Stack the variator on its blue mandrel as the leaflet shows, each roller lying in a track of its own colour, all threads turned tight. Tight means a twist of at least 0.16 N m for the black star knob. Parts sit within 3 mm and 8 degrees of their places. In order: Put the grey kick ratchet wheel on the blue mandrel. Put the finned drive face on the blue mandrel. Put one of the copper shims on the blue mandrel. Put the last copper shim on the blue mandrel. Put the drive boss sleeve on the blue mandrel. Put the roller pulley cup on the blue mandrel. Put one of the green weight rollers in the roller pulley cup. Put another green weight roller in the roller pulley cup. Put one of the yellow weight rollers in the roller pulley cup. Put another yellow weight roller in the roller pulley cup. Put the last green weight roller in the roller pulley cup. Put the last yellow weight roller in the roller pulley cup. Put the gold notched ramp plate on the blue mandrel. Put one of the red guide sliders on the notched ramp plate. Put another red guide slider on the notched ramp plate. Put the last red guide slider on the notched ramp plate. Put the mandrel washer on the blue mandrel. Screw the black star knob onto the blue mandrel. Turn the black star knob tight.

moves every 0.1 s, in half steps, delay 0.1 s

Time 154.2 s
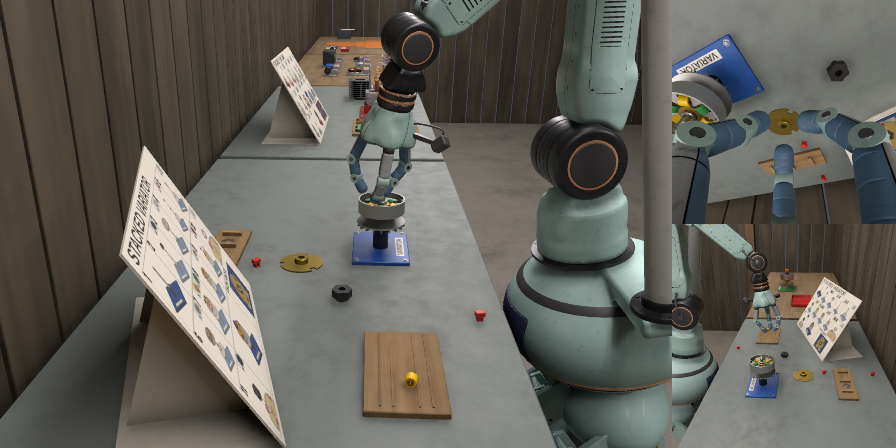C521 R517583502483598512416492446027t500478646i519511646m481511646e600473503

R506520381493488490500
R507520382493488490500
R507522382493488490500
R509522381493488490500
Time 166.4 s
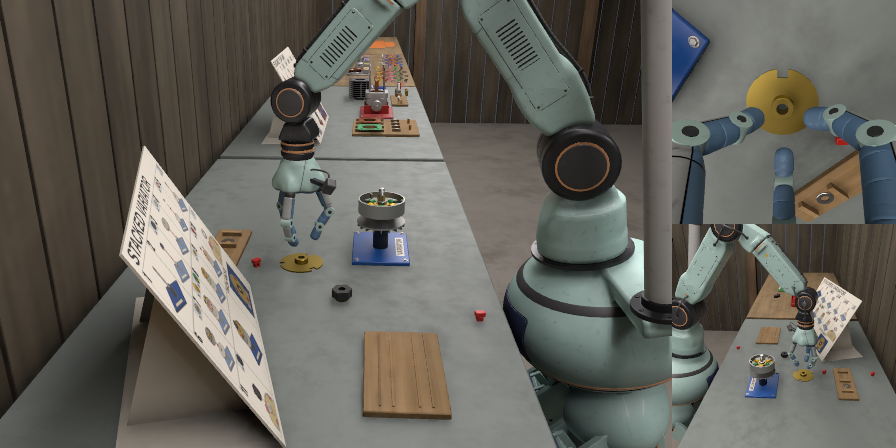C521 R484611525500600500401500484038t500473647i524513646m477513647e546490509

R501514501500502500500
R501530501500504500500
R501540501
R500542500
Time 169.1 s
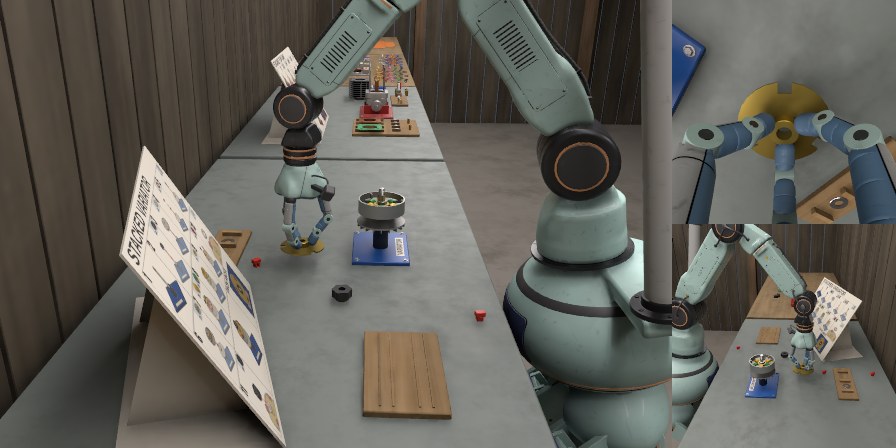C521 R485611526500600500400500495019t500483647i515510646m485510646e545490510

R536406523500548500500
R543410524500554500500
R549418527500556500500
R556426531500556500500
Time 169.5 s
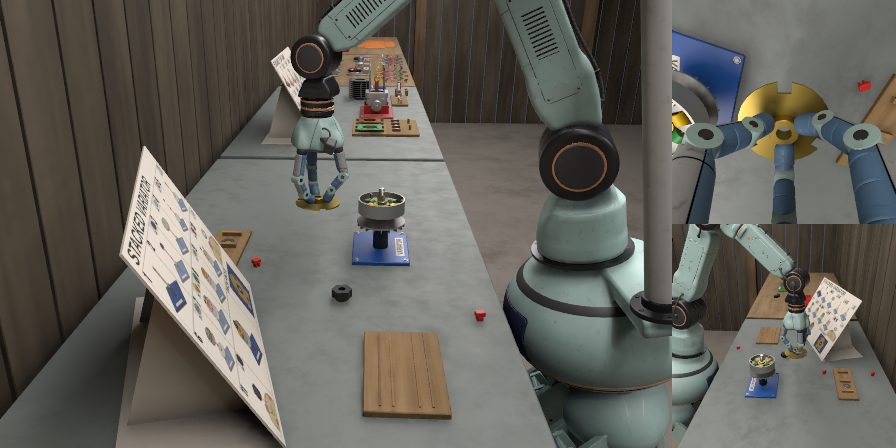C521 R493591531499600500405499531019t500483647i515509646m485509646e561481507

R564438534500556497500
R573446537500558497500
R579452539501556499500i490492494m512488492
R583462541501550499500
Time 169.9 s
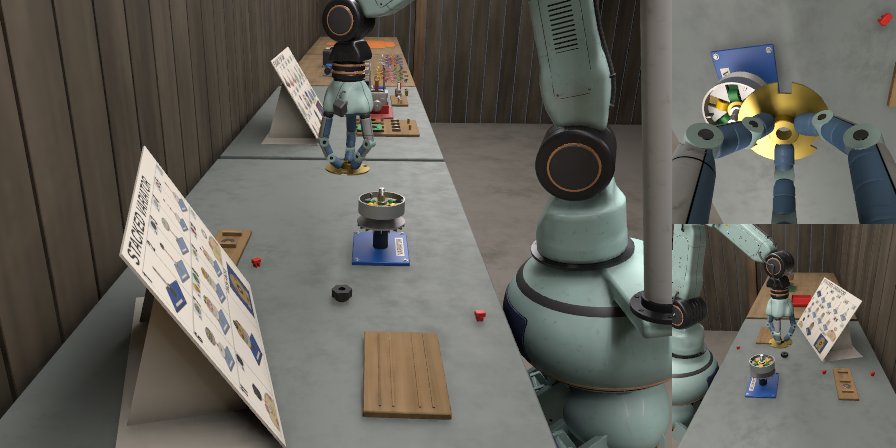C521 R508577538499600500427499568019t500483647i515509646m485509646e576476504

R583474541499544499500
R572496535499534499500
R554518527501524499500
R530530515501514499500
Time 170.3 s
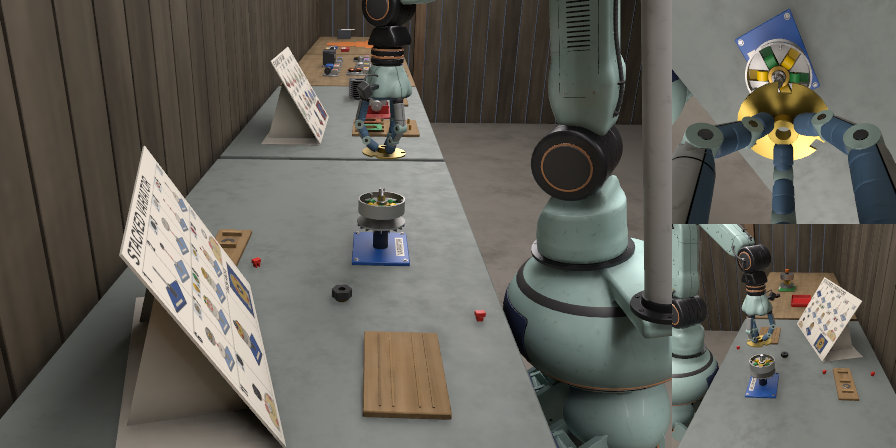C521 R526575547499600500452500588019t500482647i515509646m484508646e587474497

R511534505501508499500
R501522501i491493495
R500508500
hold
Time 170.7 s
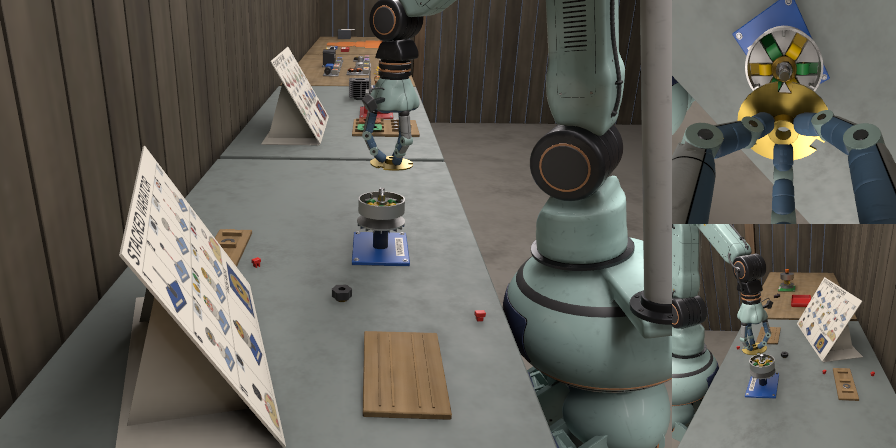C521 R528579547499600500456500590019t500482647i515509646m484508646e586474498

hold
R491508489499498499500
R483518478498496496500
R478526471498496496500
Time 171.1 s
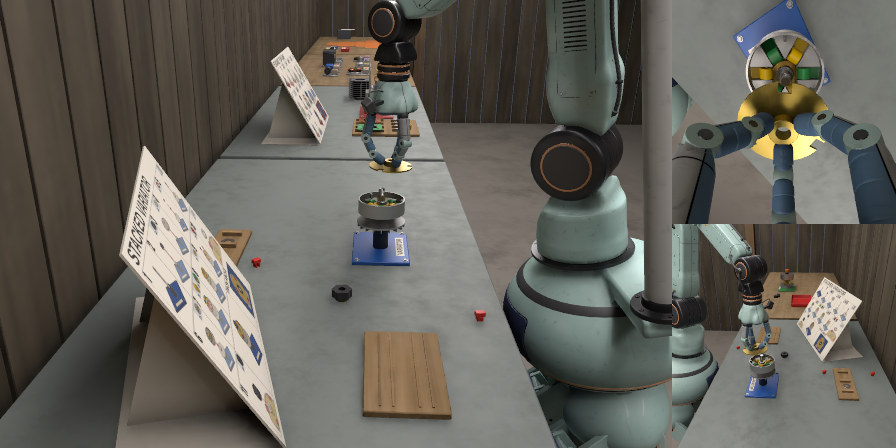C521 R526582545501600500454501589019t500482647i515509646m484508646e584474499

R477530469498496496500
R484528479497496497500t499512494i492493496m513489492
R494522492
R500512497
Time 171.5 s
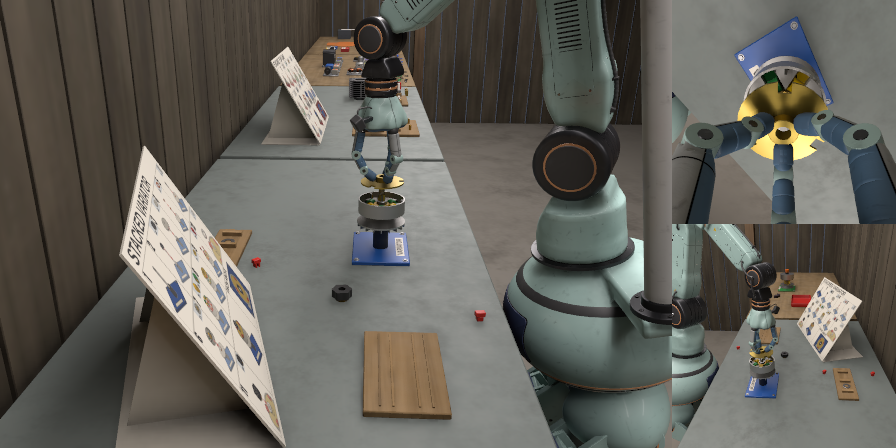C521 R523587541503600498452503588019t500482647i516509646m485508646e581475502

hold
hold
hold
R499504501500498500500
R499510501
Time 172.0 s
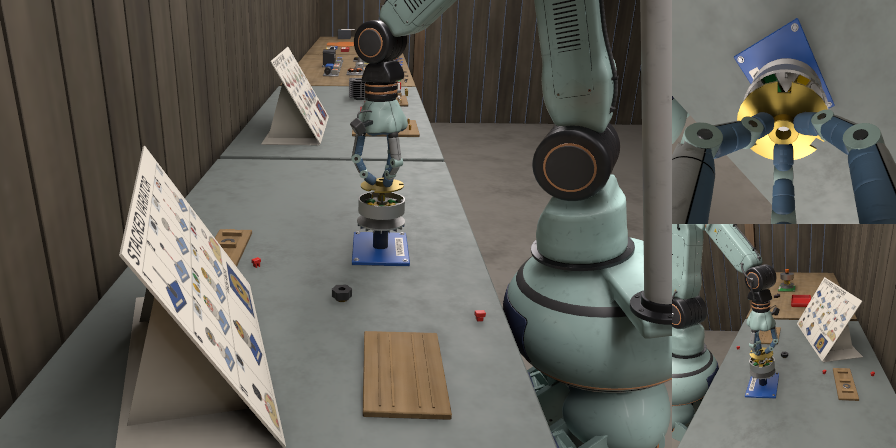C521 R523588540503600498452503588019t500482647i516509646m485508646e580475502

R500514500
R500516500
R500516500501500501500
R500516500
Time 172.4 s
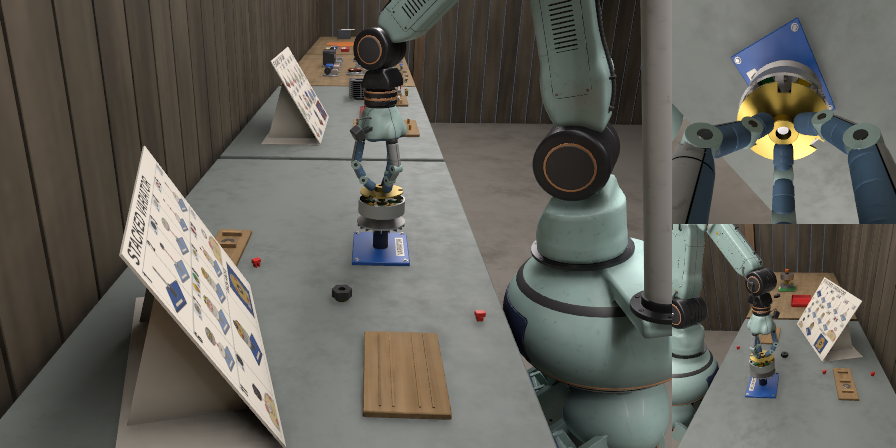C521 R522592540503600499451503587019t500482647i516509646m485508646e578476504

R500518500t499513494i493493496
R500516500
R500510500
hold
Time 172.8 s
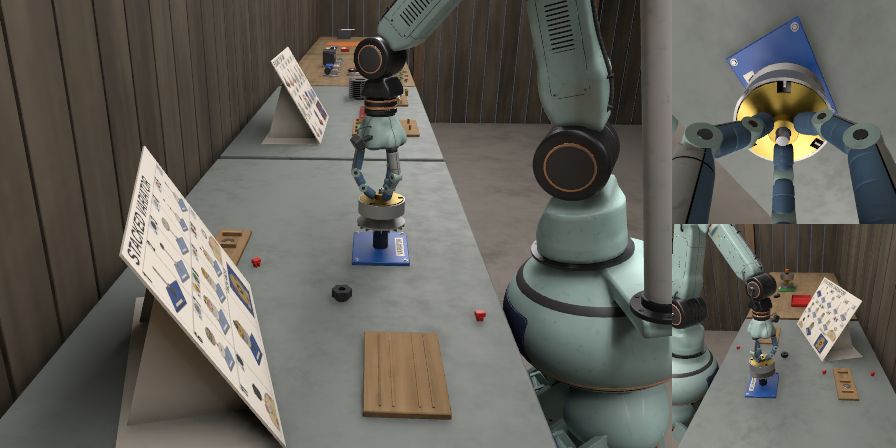C521 R522595540503600499451502587019t500482647i516509646m485508646e576476505

hold
hold
R500498500500502500500
R500498500500504500500
hold
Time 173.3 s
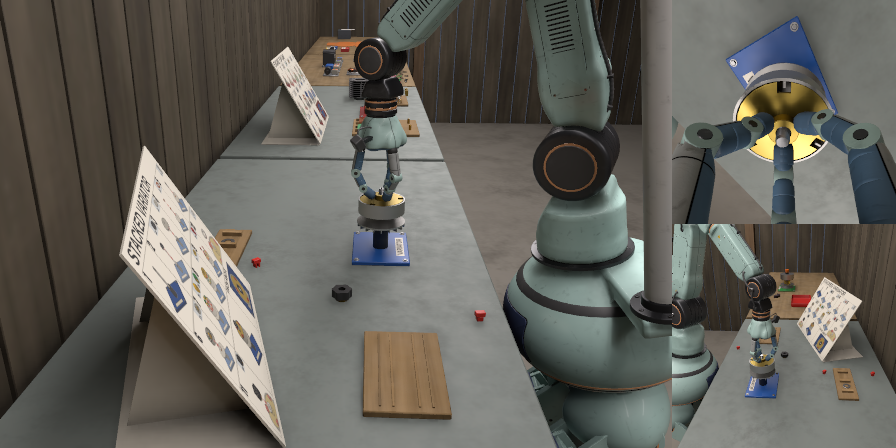C521 R522595540503600499453502588019t500482647i516509646m485508646e576476505

hold
R500500500t499510496i495495498m510491494
Rt500503499i498498499m503497498
Rt500499500i501500500m499501500
